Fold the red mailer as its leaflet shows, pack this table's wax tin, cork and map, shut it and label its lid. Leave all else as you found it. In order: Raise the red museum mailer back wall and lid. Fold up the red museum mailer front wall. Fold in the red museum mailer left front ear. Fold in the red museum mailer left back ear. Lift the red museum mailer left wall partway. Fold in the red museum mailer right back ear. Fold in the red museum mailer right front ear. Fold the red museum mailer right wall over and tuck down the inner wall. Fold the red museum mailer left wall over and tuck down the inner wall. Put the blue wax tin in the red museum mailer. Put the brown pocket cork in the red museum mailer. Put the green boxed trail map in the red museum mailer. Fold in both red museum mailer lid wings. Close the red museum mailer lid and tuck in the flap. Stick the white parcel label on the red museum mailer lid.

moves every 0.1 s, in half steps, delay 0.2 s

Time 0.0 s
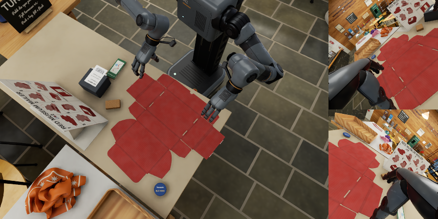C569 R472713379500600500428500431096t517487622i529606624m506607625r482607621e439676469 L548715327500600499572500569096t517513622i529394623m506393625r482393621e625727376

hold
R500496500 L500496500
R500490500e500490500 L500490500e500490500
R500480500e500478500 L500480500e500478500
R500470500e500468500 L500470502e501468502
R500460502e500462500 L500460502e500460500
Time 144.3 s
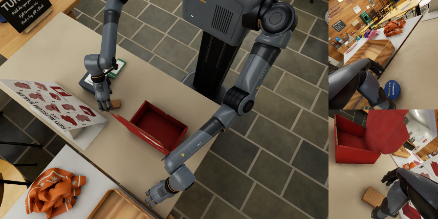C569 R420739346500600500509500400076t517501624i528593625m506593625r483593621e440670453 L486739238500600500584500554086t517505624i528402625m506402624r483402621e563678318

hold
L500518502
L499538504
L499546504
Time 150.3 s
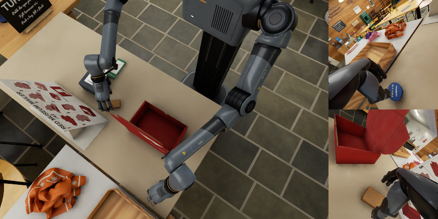C569 R420739346500600500508500400076t517501624i528593625m506593625r483593621e440670453 L486733238500600500584500554042t517483624i526424625m506424625r485427621e565679317

L500510500r499486500
L500508500
L502508500
L502508500
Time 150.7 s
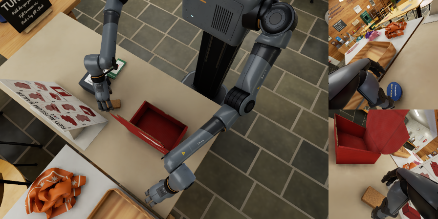C569 R420739346500600500508500400076t517501624i528593625m506593625r483593621e440670453 L486735238500600500584500555076t517500624i528408625m506407625r483408621e564679318

L500510500
L500508500
L500508500
L500508500500498500500
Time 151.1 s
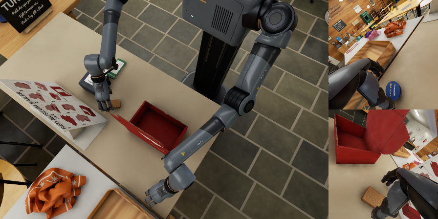C569 R420739346500600500508500400076t517501624i528593625m506593625r483593621e440670453 L486737238500600500584500555076t517500624i528408625m506407625r483407621e564679318

L500508500
L500508500
L500508500
L500508500
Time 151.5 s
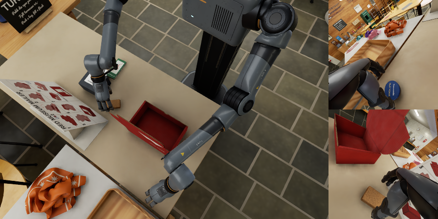C569 R420739346500600500508500400076t517501624i528593625m506593625r483593621e440670453 L486739238500600500583500555076t517500624i528408625m506407625r483407621e563679318

L500508500
L500508500
L500508502
L500508502
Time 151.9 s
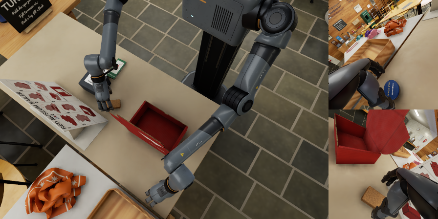C569 R420739346500600500508500400076t517501624i528593625m506593625r483593621e440670453 L486741238500600500583500555076t517500624i528408625m506407625r483407621e563678318

L500508500500498500500
L500508498
L500508500
L500508500
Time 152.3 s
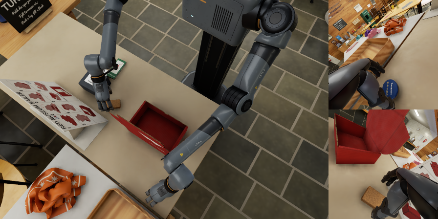C569 R420739346500600500508500400076t517501624i528593625m506593625r483593621e440670453 L486742238500600500583500556076t517500624i528408625m506407625r483407621e562678318

L500510500
L502526500
L502542500
R500500500 L504548501
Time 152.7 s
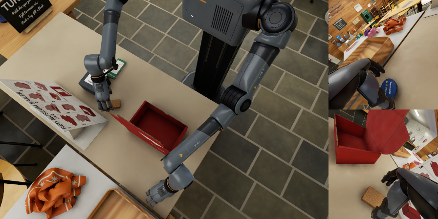C569 R420739346500600500509500400076t517501624i528593625m506593625r483593621e440670453 L486745238500600499583501556076t517500624i528408625m506407625r483407621e560677318

L503548503
hold
R494506492 L501536502
hold
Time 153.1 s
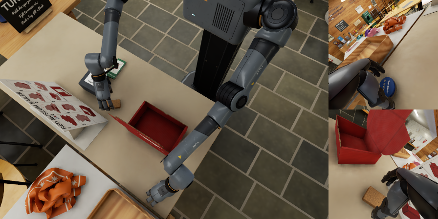C569 R421738347500600499509499400076t517501624i528593625m506593625r483593621e440670453 L486748238499600498583502556076t517500624i528408625m506407625r483407621e555673318

Li500501500m500502500r500502500
Lt500497500i500504500m500505500r500504500
Lr500504500
Li500504500m500505501r500504500
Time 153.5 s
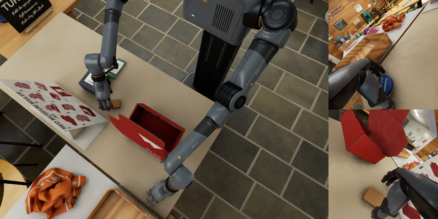C569 R420739346500600500508500400076t517501624i528593625m506593625r483593621e440670453 L485752238500600499583501556072t517499624i528410625m506411624r484410621e554673319

R502498500 L507506504t500497500i500504500m500505501r500505500
L505506503i500504500m500505500
Lt500497500i500504500m500505500r500505500
Li500504500m500505500r500505500
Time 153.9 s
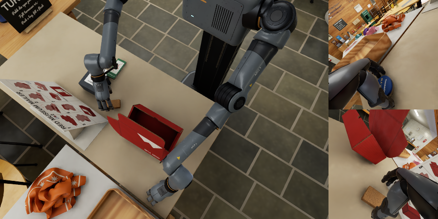C569 R420739347500600500508500400076t517501624i528593625m506593625r483593621e440670454 L486751238500600499583501556065t517496624i527414625m506416625r484414621e555674319

Lt500497500i500504500m500505500r500505500
Li500505500m500505500r500505500
Lt500497500i500505500m500506500r500505500
Lt500497500i500505500m500506500r500505500
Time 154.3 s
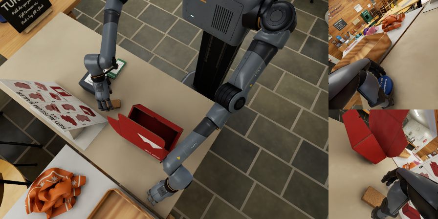C569 R420739346500600500508500400076t517501624i528593625m506593625r483593621e440670454 L486751238500600499583500556057t517493624i527419625m506421625r484420621e555674319

R499502498 Lt500501500i500505500m500501500r500505500
Li500505500r500505500
Li499506500r500505500
Lt500497500i500501500m500502500
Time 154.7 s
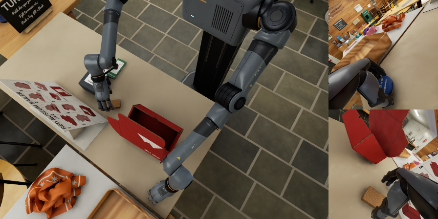C569 R420739346500600500508500400076t517501624i528593625m506593625r483593621e440670453 L486751238500600499583501556054t517494624i526425625m506423625r485427621e555674319

Lt501489500i500504499m500504499
Lt501482499i499508498m500506499
Lt501481498i499510498m500506498
Lt501480498i499512498m500508498r500502500
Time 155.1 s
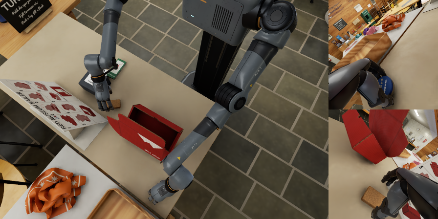C569 R420739346500600500509500400076t517501624i528593625m506593625r483593621e440670453 L486751238500600499583501556050t517491624i526426625m506424625r485429621e555674319

Li499513498m500509498r500503500
L500496500r500503500
L502482500
L502460500
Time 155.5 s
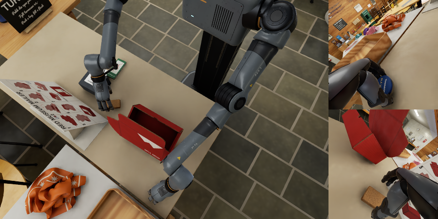C569 R420739346500600500509500400076t517501624i528593625m506593625r483593621e440670453 L486751238500600500583500556049t516490624i526426625m506424625r486432621e555674319

L502442500
L500434500
L500436500
L500440500
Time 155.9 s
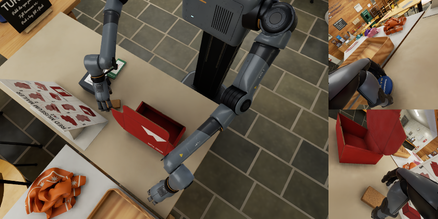C569 R420739346500600500508500400076t517501624i528593625m506593625r483593621e440670453 L486738238500600500583500556049t516491624i526426625m506424625r486433621e563679318

L498444500
L500462500
hold
hold
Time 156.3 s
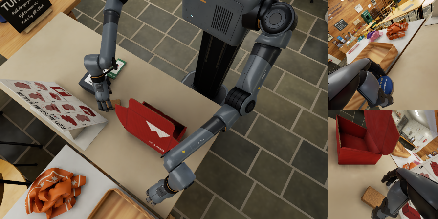C569 R420739346500600500508500400076t517501624i528593625m506593625r483593621e440670453 L486729238500600500583500556049t516491624i526426625m506424625r486433621e565679317

hold
L543494500500496500500
L588486501500490500500
L613484500500488500500
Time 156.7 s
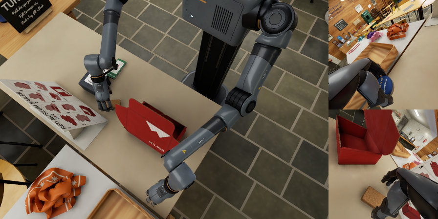C569 R420739346500600500508500400076t517501624i528593625m506593625r483593621e440670453 L489728238500600500582500557049t516491624i526426625m506424625r486433621e568681318

L613484502501488502500
L608486512502488500500
L601488524500488498500
L589490548500488498500
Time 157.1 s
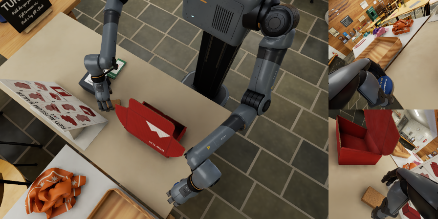C569 R420739346500600500509500400076t517501624i528593625m506593625r483593621e440670453 L513725239500600500577501564049t516491624i526426625m506424625r486433621e587690323

L578492570502488500500
L566494586502488500500
L556498594500488500500
L546500600502488499500
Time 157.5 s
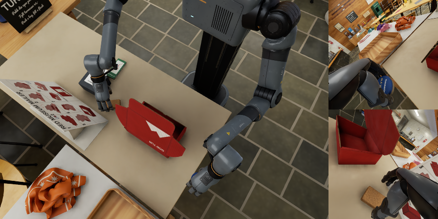C569 R420739346500600500509500400076t517501624i528593625m506593625r483593621e440670453 L530723253500600499571501571049t516491624i526426625m506424625r486433621e603698335

L535500601502488499500
L505500600502488500500
L471500596502488500500
L439500584500488498500
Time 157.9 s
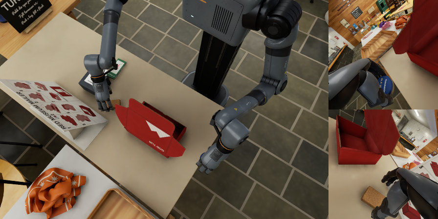C569 R420739346500600500509500400076t517501624i528593625m506593625r483593621e440670453 L535723277499600499563501578049t516491624i526426625m506424625r486433621e612703353

L419502571500488498500
L411502563502490500500
L409502562502492500500
L411502563e453504491
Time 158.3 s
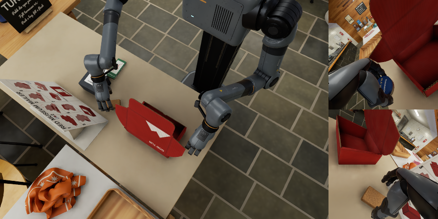C569 R420739346500600500508500400076t517501624i528593625m506593625r483593621e440670453 L521723290500600500557500582049t516491624i526426625m506424625r486433621e603706359

L413502563e462500477
L413502561e462496468
L417506556e458494469
L440532529e469496482
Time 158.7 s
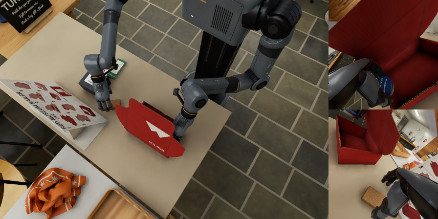C569 R420739346500600500508500400076t517501624i528593625m506593625r483593621e440670453 L499724305500600500555500583049t516491624i526426625m506424625r486433621e593706355

L463558499e485498494
L479570487e495500497
L483572484
L488576483
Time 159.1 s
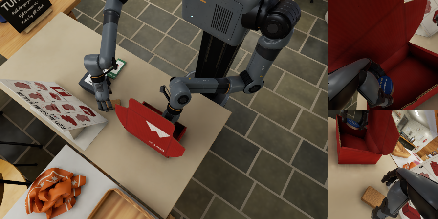C569 R420739346500600500508500400076t517501624i528593625m506593625r483593621e440670453 L491736306501600500555500583049t516491624i526426625m506424625r486433621e589706353

L491572487t503480498e502496490
L496554493e505496487
L499534494t502485499i499509498m500506499
L500516498t500495500i500503500m500502500
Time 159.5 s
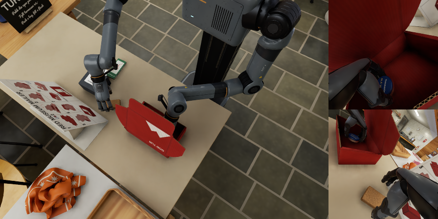C569 R420739346500600500508500400076t517501624i528593625m506593625r483593621e440670453 L489750303500600500555500583049t517491624i526426625m506425625r486433621e588705351

Lt499500500i500499500m500499500r500499500
Lt499501500m500498500r500498500
Lt500501500i500498500m500498500r500497500
Lt500502500i500498500m500498500r500497500
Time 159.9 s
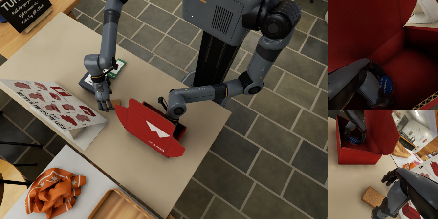C569 R420739346500600500508500400076t517501624i528593625m506593625r483593621e440670453 L489751303500600500555500583052t517493624i526425625m506423625r486432621e588705351

Lt500505500i501493500m500493500r499493500
Lt500509499i502483499m500486499r499488500
Lt500506500i501487500m500484499r498482500
Lt500501500i501493500m500492500
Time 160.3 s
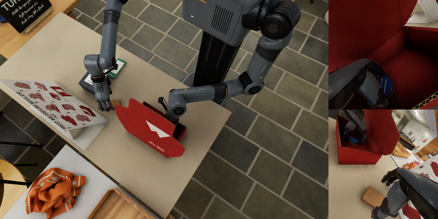C569 R420739346500600500508500400076t517501624i528593625m506593625r483593621e440670453 L489751303500600500555500583065t516498624i527417625m506416625r485424621e589705351

Lt500497500m500499500
Lt500496500m500503500
Lm500502500
Lt500499500r500499500
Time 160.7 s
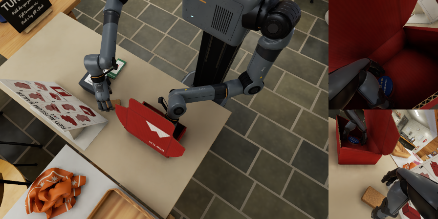C569 R420739346500600500508500400076t517501624i528593625m506593625r483593621e440670453 L489751303500600500555500583071t517497624i528410625m506410624r484410621e589705351

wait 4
L502498500
hold
hold
hold
R502518499
R505538497500498500500
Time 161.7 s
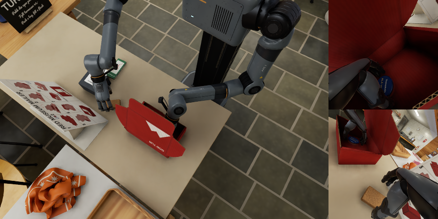C569 R420739346500600500508500400076t517501624i528593625m506593625r483593621e440670453 L489751303500600500555500583071t517497624i528410625m506410624r484410621e589705351

R504548499500496500500
R500544500
R500532500500498500500
R500522500 L500500500
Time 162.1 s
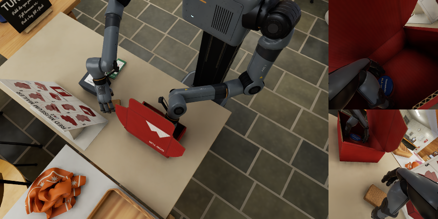C569 R420748346500600500510500401076t517501624i528593625m506593625r483593621e441674451 L489751303500600500555500583071t517497624i528410625m506410624r484410621e589705351

hold
hold
R500498500
Rt500505500i499495500m500495500r500495500
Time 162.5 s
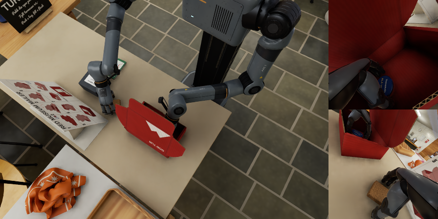C569 R420751346500600500511500401076t517501624i528593625m506593625r483593621e442675450 L489751303500600500555500583071t517497624i528410625m506410624r484410621e589705351

hold
Rt500505500i499495500m500495500r500495500
Rt500505500i500495500m500495500r500495500
Rt500505500i500495500m500495500r500495500
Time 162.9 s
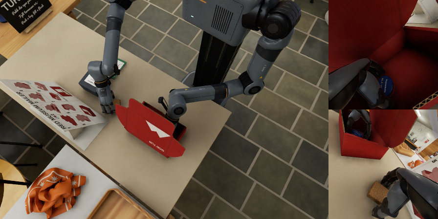C569 R420751346500600500511500401067t517505624i527588625m506589625r484589621e442675450 L489751303500600500555500583071t517497624i528410625m506410624r484410621e589705351

Rt500505500i500495500m500495500r500495500
Rt499504500i500495500m500495500r500495500
Rt499504500i500495500m500495500r500495500
Rt500504500i500495500m500495500r500495500
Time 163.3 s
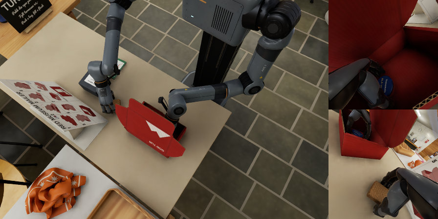C569 R420751346500600500511500401054t517511624i527581625m506582625r484582621e442675450 L489751303500600500555500583071t517497624i528410625m506410624r484410621e589705351

Rt500504500i500495500m500495500r500495500
Rt500504500i500495500m500495500r500495500
Rt500504500i500495500m500495500r500495500
Rt500499500i500501500m500498500r500495500
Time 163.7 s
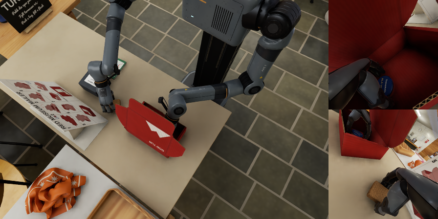C569 R420751346500600500511500401046t517514624i526576625m506577625r485577621e442675450 L489751303500600500555500583071t517497624i528410625m506410624r484410621e589705351

Rt500505500i500498500r500495500
Rt501511499i500496499m500499499r500499500
Rt501516498i499493499m500498499r500499500
R500492500
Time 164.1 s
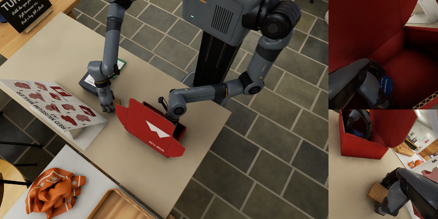C569 R420751346500600500511500401044t517514624i526575625m506575625r485574621e442675450 L489751303500600500555500583071t517497624i528410625m506410624r484410621e589705351

R500474500t500515498i499492499m500495499
R500450500t500514498
R500424500r500497499
R500408500
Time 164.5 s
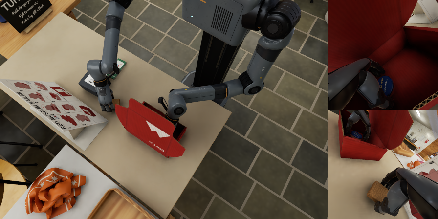C569 R420743346500600500511500401043t517515624i526575625m506575624r485575621e441673452 L489751303500600500555500583071t517497624i528410625m506410624r484410621e589705351

R500406500
R500428500
R500464500
hold
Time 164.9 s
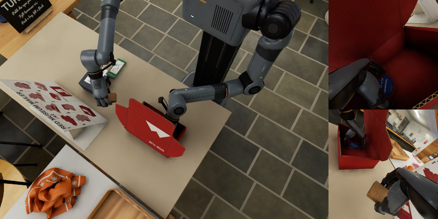C569 R420726346500600500511500401043t517515624i526575625m506575624r485574621e438665455 L489751303500600500555500583071t517497624i528410625m506410624r484410621e589705351

hold
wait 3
R501500502
hold
hold
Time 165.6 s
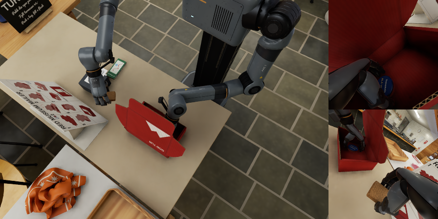C569 R421726346500600500511500401043t517515624i526575625m506575624r485574621e437665455 L489751303500600500555500583071t517497624i528410625m506410624r484410621e589705351

hold
R532488514500516500500 L502478500
R564478524500532500500 L503454503
R583482504500538502500 L509426513
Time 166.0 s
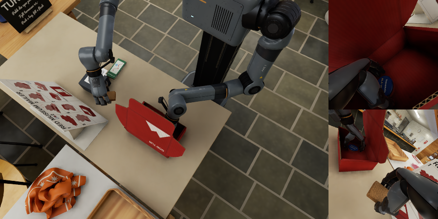C569 R423725347501600500506500400043t517515624i526575625m506575624r485574621e438664458 L489749303500600500555500583071t517497624i528410625m506410624r484410621e589705351

R587492472500538502500 L515410522
R588500451500540500500 L522408530
R583502446500540500500 L530416530500502500500t500497500i500501500m500503500r500502500e516500504
R583500446500538500500 L552440506498514501500t500495500i500504500m500505500r500504500
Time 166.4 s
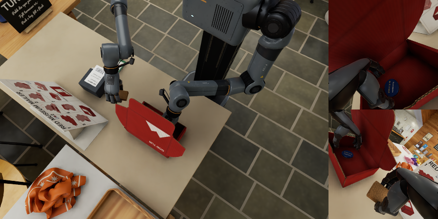C569 R441723344500600500478500403043t517515624i526575625m506575624r485574621e444675457 L492732308499600500555500583071t517497624i528410625m506410624r484410621e590706352

R584500448500536500500 L574464477495526505500t500495500m500505500r500504500
R585500446500534502500 L586476461494530507500t500495500i500504500m500505500r500505500
R585502446500530502500 L587478455494532507500t500496500i500504500m500504500r500505500
R583502446500518500500 L585478457494532507500i500504500
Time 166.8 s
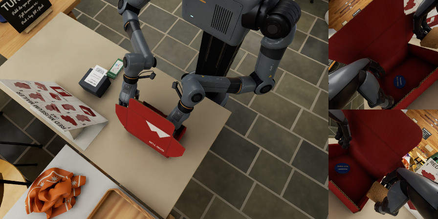C569 R459723332500600500452500412043t517515624i526575625m506575624r485574621e452689442 L506722305496600497568505574061t517492624i527414625m506415624r484414621e605704351

R576506450500506500500 L582476458494532507500t500499500i500500499m500501500
R545530459 L582476460494532507500t500493500i500503500m500502500
R512556468e512504476 L584478460496532507500t500498500i500501500m500501500
R496570474 L584478459496530507500t500493500i500505500m500502500
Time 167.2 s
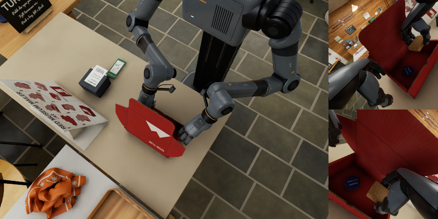C569 R474726321500600500444500417043t517515624i526575625m506575624r485574621e461694427 L524717296490599494583512554055t517488624i527416624m506418624r484418621e627695349

R491572477 L575478461494528507500t500503500i500501500m500499500
R492572482 L547486476497518505500t500503500m500499500
R491570487 Li500498500m500499500
R492554492
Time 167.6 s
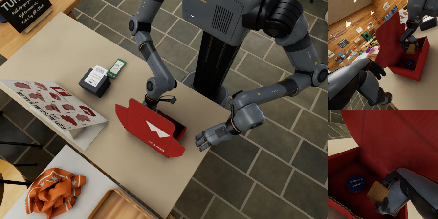C569 R473742316500600500445500417043t517515624i526575625m506575624r485574621e463695424 L539712288484598493591518536052t517487624i527419625m506418624r484418621e642682349

R495534497t501511499i500494499m500497500r500499500 L498500501
R498514500t500504500i500498500m500499500
R500504500t500499500i500501500m500501500r500501500
Rt500499500m500501500r500501500
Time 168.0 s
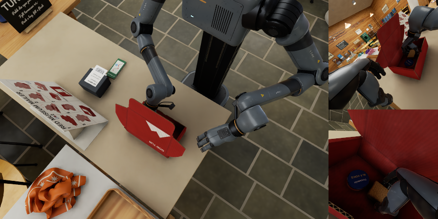C569 R472750315500600500445500417045t517514624i526575625m506575625r485575621e465696424 L539712288484598493592518536054t517488624i527418625m506418624r484418621e642682349

Rt500499500i500502500m500502500r500502500
Rt500498500i500503500m500503500r500503500
Rt500495500i501507500m500507500r499507500
Rt500494500i501507500m500508500r499508500
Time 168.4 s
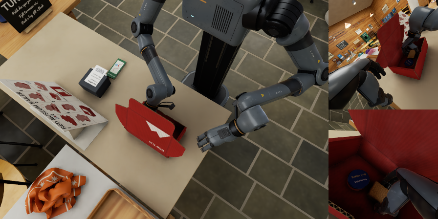C569 R472750315500600500445500417048t517513624i526577625m506577625r485577621e465697424 L539712288484598493592518536054t517488624i527418625m506418624r484418621e642682349

Rt500497500
hold
Ri500501500
hold
